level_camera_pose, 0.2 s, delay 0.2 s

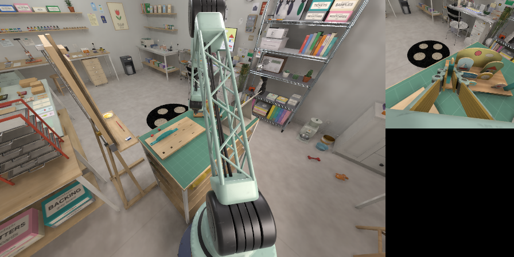R 29 675 1028, 2 64 77, 100 0 -2, 13. Camera 770, 0 67 74, 100 0 0
R507669507502564577600500498013

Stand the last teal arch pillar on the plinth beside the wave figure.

R507669507502564577600500498026
